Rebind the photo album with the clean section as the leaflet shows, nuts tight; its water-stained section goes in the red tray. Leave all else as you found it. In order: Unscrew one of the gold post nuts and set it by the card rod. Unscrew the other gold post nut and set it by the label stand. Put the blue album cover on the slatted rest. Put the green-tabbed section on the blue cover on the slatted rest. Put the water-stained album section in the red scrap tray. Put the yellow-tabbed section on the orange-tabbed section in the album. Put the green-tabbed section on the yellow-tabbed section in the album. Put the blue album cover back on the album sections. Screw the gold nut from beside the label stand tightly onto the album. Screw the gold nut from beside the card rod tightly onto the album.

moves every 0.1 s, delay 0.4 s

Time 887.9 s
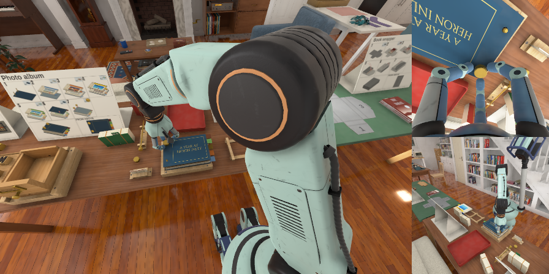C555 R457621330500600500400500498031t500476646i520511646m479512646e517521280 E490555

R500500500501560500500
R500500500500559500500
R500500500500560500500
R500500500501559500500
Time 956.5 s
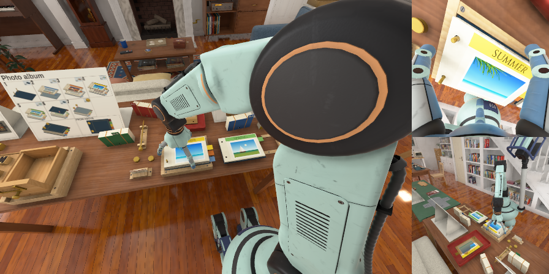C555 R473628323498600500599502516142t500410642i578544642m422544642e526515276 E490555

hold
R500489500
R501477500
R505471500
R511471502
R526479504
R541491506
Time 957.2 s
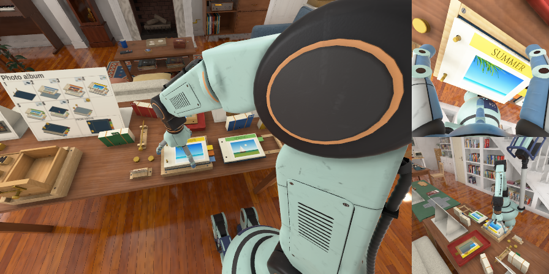C555 R473625323498600500599502515142t500410642i578545642m422545642e527514275 E490555

R549497507499499499500
R553499507
R553500507
R553500507
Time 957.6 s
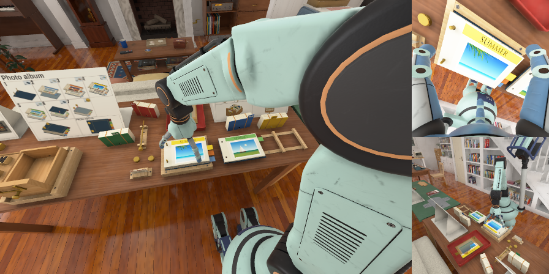C555 R482615324498600500599502516142t500410642i578545642m422545642e534510270 E490555

R554500507
R554500508501500498500
R553501507
R548504507
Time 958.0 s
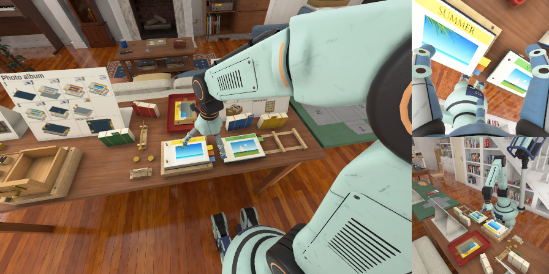C555 R504614327498600499599502516142t500410642i578545642m422545642e543507265 E490555

R534514505
R518523503
R507525501
R502522500500499499500
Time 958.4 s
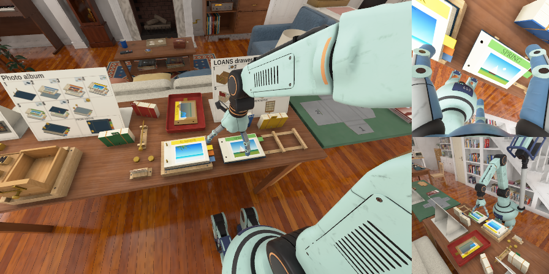C555 R528615330499600500599501516142t500410642i578545642m422545642e547505260 E490555

R501513500
R500505500
hold
hold
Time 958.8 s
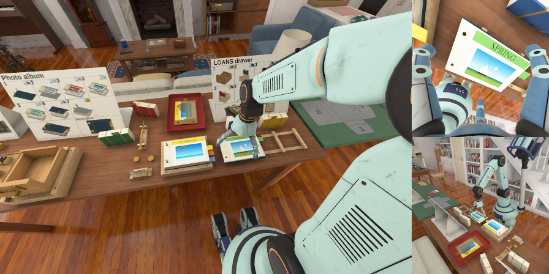C555 R535624331499600500599501517142t500410642i578545642m422545642e548506264 E490555

hold
hold
hold
R500505500
R500511500
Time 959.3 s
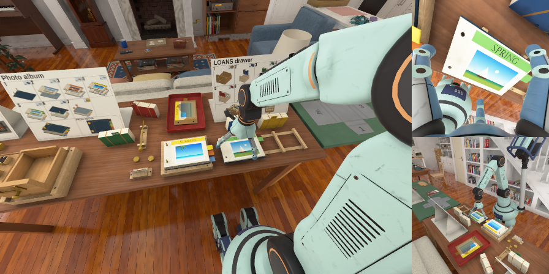C555 R535626332500600500598500517142t500410642i578545642m422545642e547507267 E490555

R500512500
R500511500
R500510500
R500509500
R500506500
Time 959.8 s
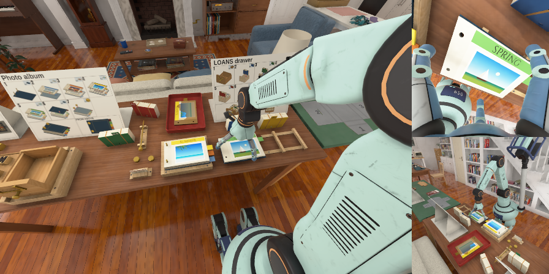C555 R535629332500600500599500517142t500410642i578545642m422545642e547508268 E490555

hold
hold
Rt500505503i496497503m506497504
hold
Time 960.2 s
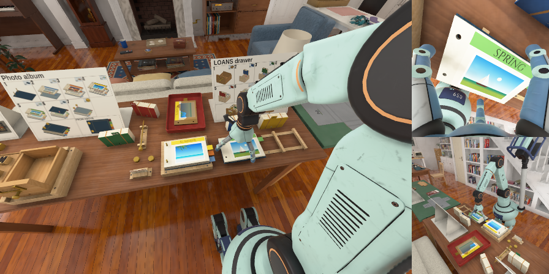C555 R535633332500600500599500517142t500410642i578545642m422545642e546509271 E490555

Rt500505503i496497503m506497504
Rt500503502i496498503m506496502
Rt500502501i495498502m506496501
Rt500502501i495497501m505497500
Rt500504501i495497501m500501500
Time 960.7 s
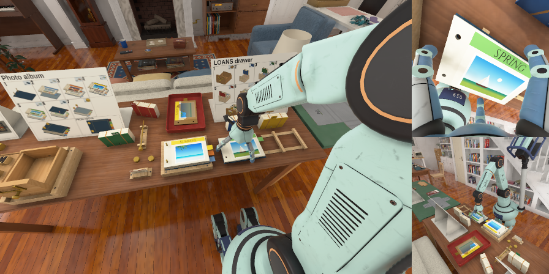C555 R535634332500600500599500517142t500414644i576543644m425543645e546509272 E490555

Rt500504500m499501500
Rt500504500i500500501
Rt500505500
Rt500503501i494497502m506497502
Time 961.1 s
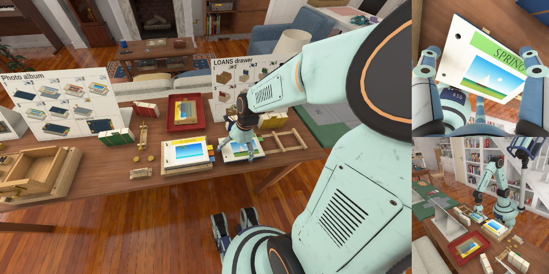C555 R535634332500600500599500517142t500417646i570541646m431539646e546509272 E490555

R500500500500501500500t500505503i489494503m511494504
Rt500508503i485492503m515492504
Ri487494503m513493504
hold
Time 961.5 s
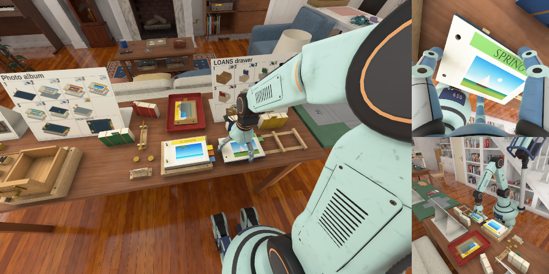C555 R535634332500600500599500517142t500422646i570540647m430540646e546509272 E490555

hold
R500488500
R500475500
R499468499
R495466499
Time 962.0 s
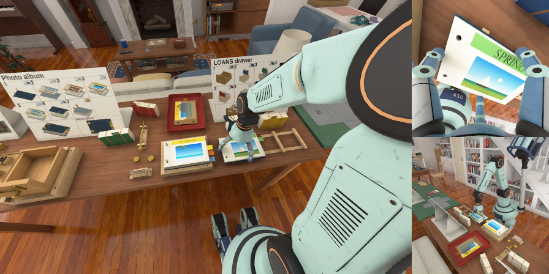C555 R535633332500600500599500516139t500423648i567538647m432538647e546509272 E490555

R484469499
R472475497
R459486495
R451496493
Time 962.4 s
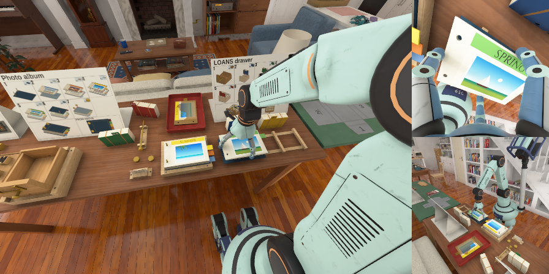C555 R535625331500600500599500516139t500424648i567538647m432538647e547507266 E490555

R447500493
R446500493
R447500492i488493503m513493504
R446500493
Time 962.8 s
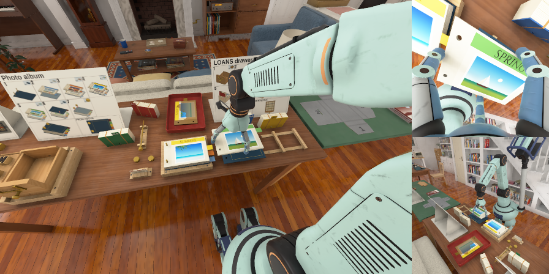C555 R523614330500600500599500516138t500424648i567538647m432538647e547505261 E490555

R446501493
R448501493499500500500
R455503494
R465506495500500501500
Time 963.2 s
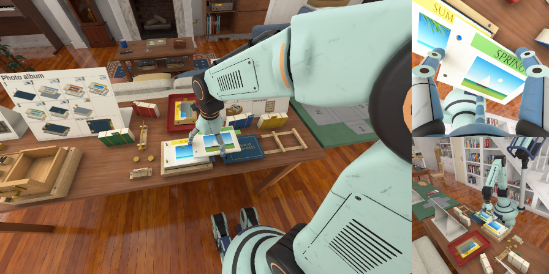C555 R500614327500600500599500516138t500424648i567538647m432538647e542507265 E490555

R479511497
R493515499
R500511500
R501504500
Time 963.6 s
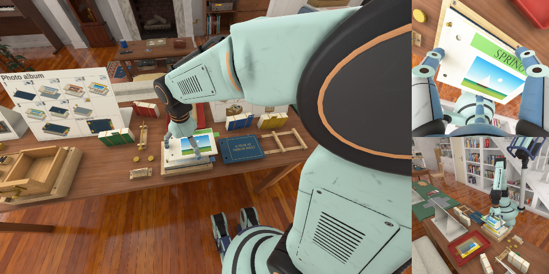C555 R479615324501600499599499516138t500423648i567537647m432538647e533511271 E490555

hold
hold
hold
R500502500499500500500
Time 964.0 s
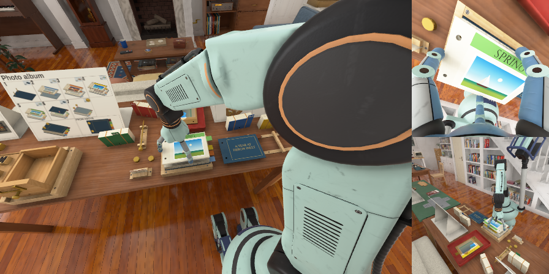C555 R473620323500600499599500516138t500423648i567537647m432538647e528513273 E490555

R499504500499500501500
R499505500
R500506500
R501506500t499507502i487495503m512493503
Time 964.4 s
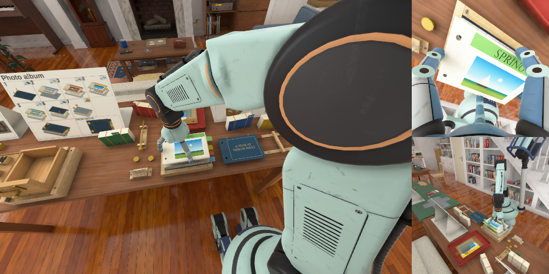C555 R473620323500600499599500516138t500423648i567537647m432538647e529513273 E490555

R500506500
R500503500
hold
hold
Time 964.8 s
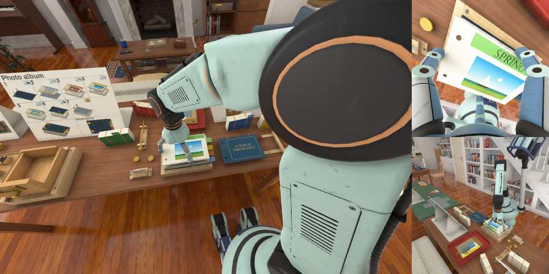C555 R473623323499600499599501516138t500423648i567537647m432538647e528513274 E490555

R500500500
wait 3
R500501500
R500503500
R500505500t499507502i488494504
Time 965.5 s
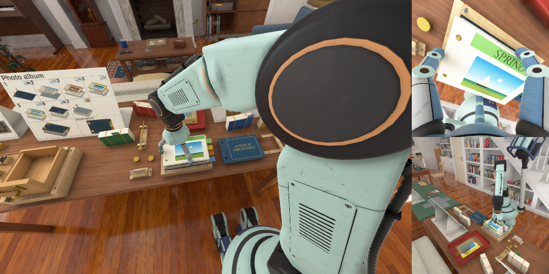C555 R473624323499600499599501516138t500423648i567537647m431537647e527514275 E490555

R500504500t499507502
R500502500t499507502
Rt499507502i487493503
R500501500t499507502
Rt499507502
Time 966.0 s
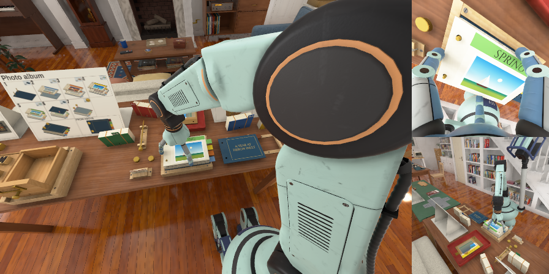C555 R473625323499600499599501516138t500423648i567537647m431537647e527514275 E490555

Rt499505501i491496502m509496503
Rt500502500i497499501m503499501
R500501500t500499500i501501500m499501500
Rt500497500i503502500m497502500
Rt500495499i504503499m496502499
Rt500489495i510507495m492506495
Ri508506495m494505495
Rm496505496
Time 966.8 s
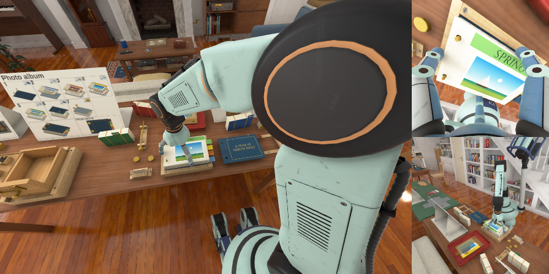C555 R473626323499600499599501516141t500422647i568537647m430538647e527514275 E490555

hold
hold
hold
hold
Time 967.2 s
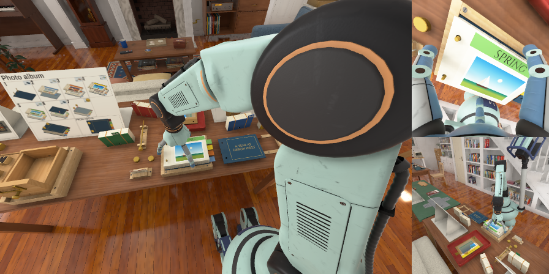C555 R473626323499600499599501516142t500411643i577543643m423543643e527515275 E490555

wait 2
R500488500
R501477500
R509473501
R520476502t500497498i503502498m497502498
R535485505t500497497i503502497
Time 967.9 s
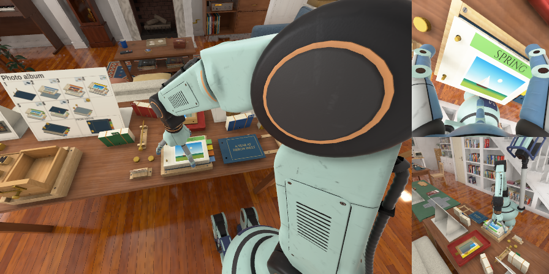C555 R473625323499600499599501516142t500410642i578544642m422545642e527515275 E490555

R547495507
R554499507500500499500
R555500507t500499500
R555500507
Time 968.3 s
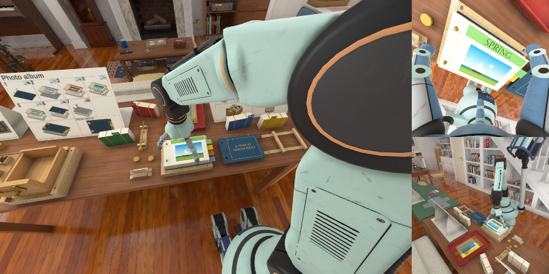C555 R479615324499600499599501516142t500409641i579545641m421545641e532511271 E490555

R556500507
R554500507
R554501508501500499500
R549505507
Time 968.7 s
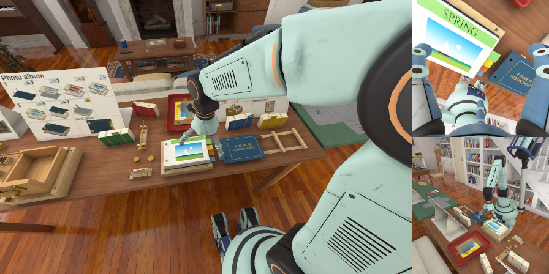C555 R502614327499600499599501516142t500407639i581546639m420547640e542507265 E490555

R541511505
R526520504
R512527502
R504528501
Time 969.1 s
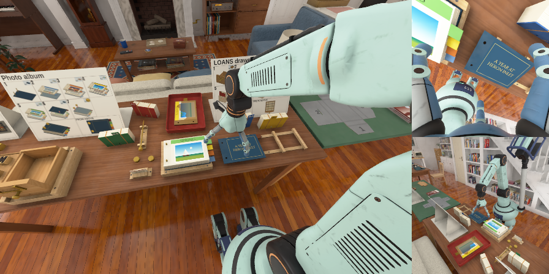C555 R526615330499600500599501516142t500406640i581546639m420547640e547505261 E490555

R501523500
R500514499
hold
hold
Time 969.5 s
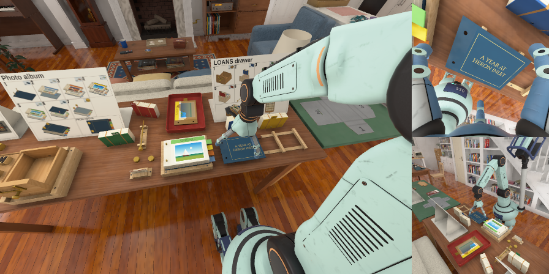C555 R535624331499600499599501516142t500406640i581546639m420547640e548506264 E490555

hold
hold
hold
hold
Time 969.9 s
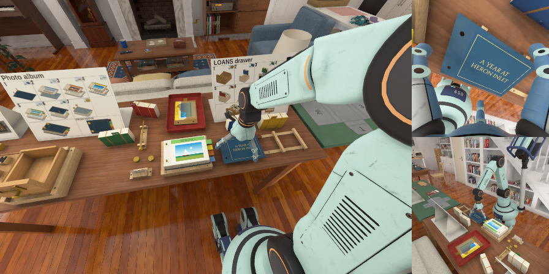C555 R536629331500600500599500516142t500406640i581546639m420547640e547508268 E490555

R500507500500501500500
R500513500
R500514500
R500511500
R500510500
R500510500
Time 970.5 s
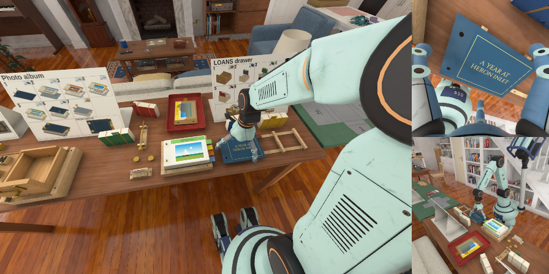C555 R535631331500600500599500516142t500406640i581546639m420547640e547508269 E490555

R500506500
hold
hold
Rt500506504i497499503m504498503
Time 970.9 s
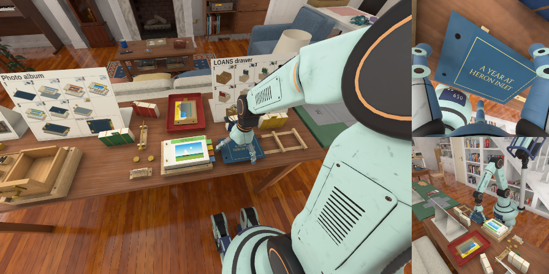C555 R535636331500600500599500516142t500406640i581546639m420547640e546510273 E490555

hold
Rt500506503i496498503m504498503
Rt500504502i495497504m504497503
Ri494497504m504497503
Ri495497503m504497503
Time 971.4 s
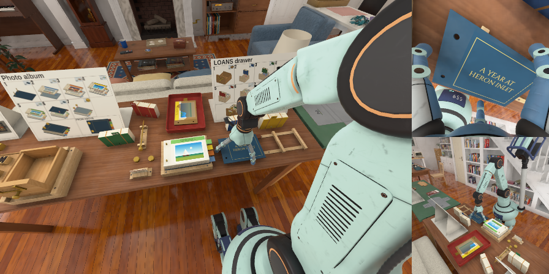C555 R535637331500600500599500516142t500407640i581546640m420546640e546510274 E490555

Rt500502502i494496503m504498503
Rt500503502i494497502m505498502
Rt500504502i499500500m506497501
Ri501501500m501499501
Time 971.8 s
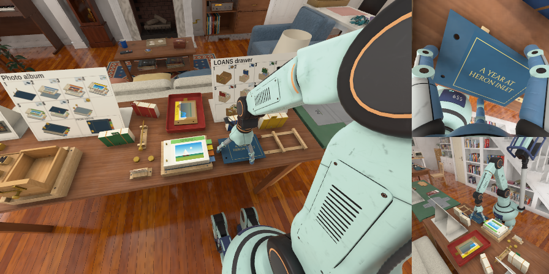C555 R535637331500600500599500516142t500414644i576544644m425543644e546510274 E490555

Ri496498502m506497503
Rt500506502i488494505m510494505
Rt500508502i484491505m515492505
hold
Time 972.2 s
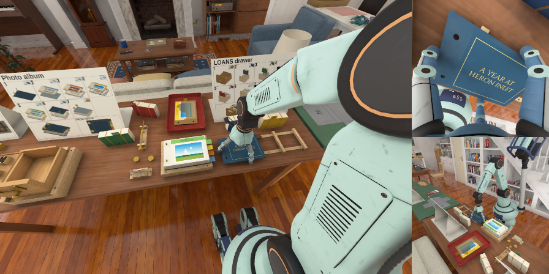C555 R535637331500600500599500516142t500416646i573542645m428541646e546510274 E490555

R500501500m514494504
Ri487495504m514495504
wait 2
R500489500
R500476500
R500468500
R498467500
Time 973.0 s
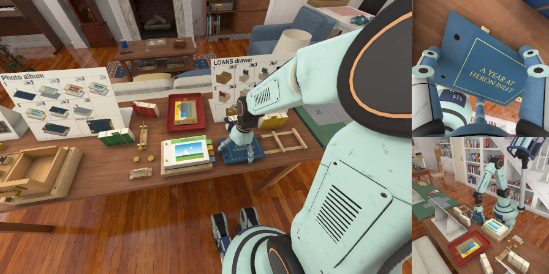C555 R535637331500600500599500516142t500418646i572540646m429540647e546510274 E490555

R493468500i486495505m514496504
R486470499
R472478496
R459488494
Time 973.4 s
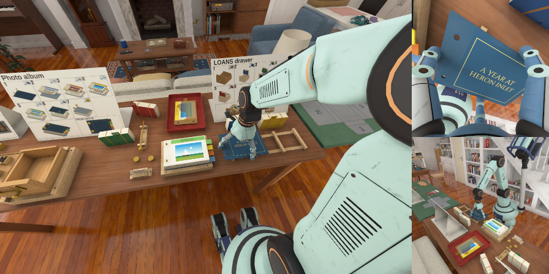C555 R535626331500600500599500516142t500419646i572540646m430540647e547507268 E490555

R451496494
R449500494
R448500493
R449500493
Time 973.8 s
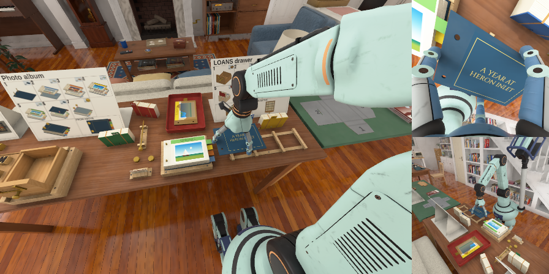C555 R526615330500600500599500516142t500419646i572541646m430540647e547505261 E490555

R448500493
R447501493
R450501494
R454501494
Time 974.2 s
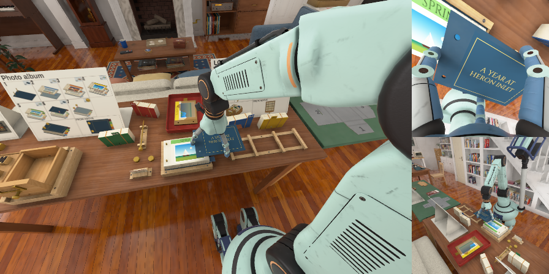C555 R504614327501600500599500516142t500419646i572540646m430540647e544506264 E490555

R465506496
R478512497
R490517499t501506502i484495505m514496504
R497518500
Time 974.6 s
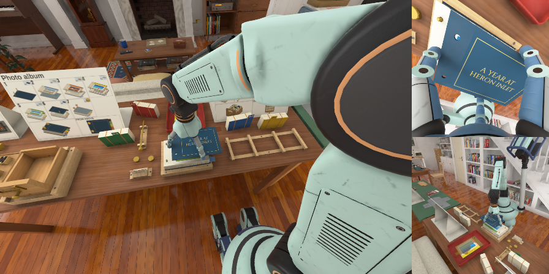C555 R482614324500600500599500516142t500419646i572540646m430540647e536509269 E490555

R500511500
Rt501506502i485495505
Rt501506502m514496504
Rt501506502
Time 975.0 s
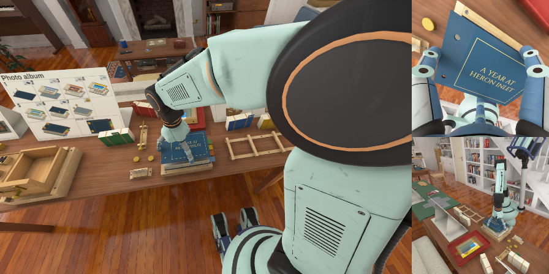C555 R473620323500600499599500516142t500419646i572541646m430541647e529513273 E490555

Rt501505502
Rt501505502m514496504
R500501500t502505502
R500503500499500499500t502505502
R500505499t502505502
R500506499t502505502
R500506500t502505501i484495505
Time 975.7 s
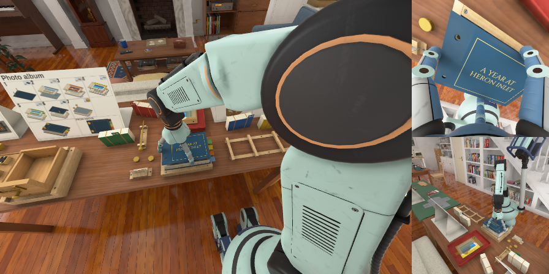C555 R473622323499600500599501516142t500419647i572541646m430541647e528513274 E490555

R500506500t502505501
R500506500t502505501
R500504500t502505502m514497504
Rt502505502i484495505
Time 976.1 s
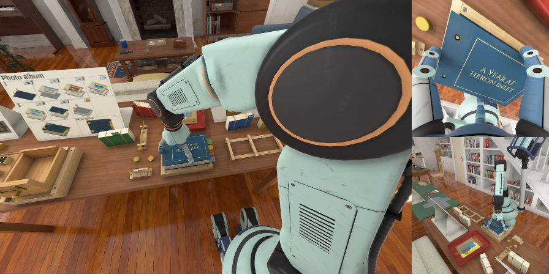C555 R473624323500600499599500516142t500419647i572541646m430541647e527514275 E490555

Rt502505502
Rt502505502
Rt502504501
Rt502504501
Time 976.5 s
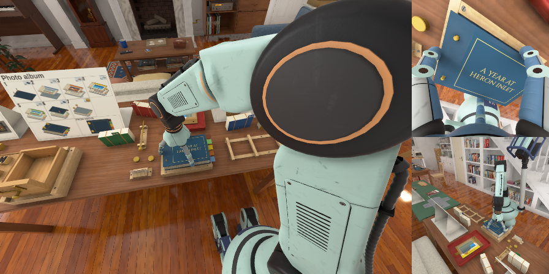C555 R473626323500600499599500515142t500419646i572541646m430541647e526515275 E490555

Rt502504501
Rt502504502
Rt502503501i488497504m511497503
Rt501501500i496499501m503499501
Rt500499500i501501500m499501500
Rt500497499i503501499m497502499
Rt500495498i504502498m496502498
Rt500488493i509505493m490506492
Rt500490494i507505494m492504494
Rt500494496i505503496
Ri501501499m498501499
hold
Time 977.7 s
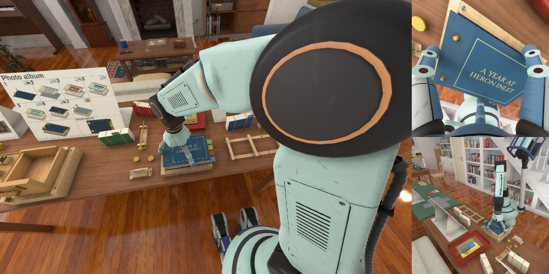C555 R473626323500600499599500516142t500416645i575543645m426543645e526515275 E490555

hold
hold
hold
hold
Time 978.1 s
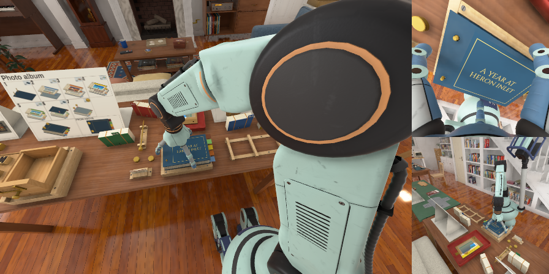C555 R473626323500600499599500516142t500406640i581547639m418547640e526515275 E490555

R500488500t500513507i489494507m512493507
R499476500500499500500
R498473500500493500500i490494506m512493506
R496478500500485500500t500506502i491495503m509495502
R492486500499472500500t500504501i489494501m512493501
R488494499499461501500t500504500i489494500m510494500
R486499499500456501500t500506500i490494500m510494500
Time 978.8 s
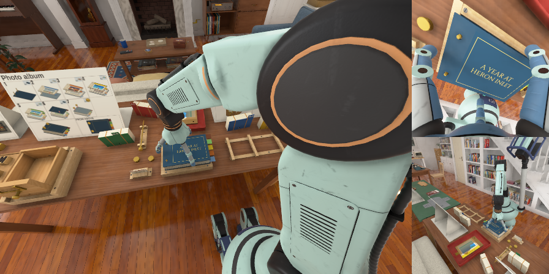C555 R473621323500600499599500516142t500416645i575543644m426543644e528513274 E490555

R487500499500456501500t500510500i490494500m510495500
R488500499499455501500t500510500i490494500m510494500
R487500499499455501500t500509500i490494500m510494500
R487500499500455501500t500508500i490494500m510494500
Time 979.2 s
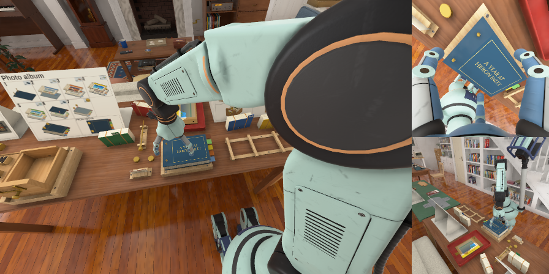C555 R470615322500600498585500553130t500423647i562536647m439535647e528513272 E490555

R487501499500454501500t500508500i490494500m510494500
R487500499500455501500t500509500i490494500m510494500
R487500499500454501500t500509500i490494500m510494500
R487500499500455501500t500510500i490494500m511494500
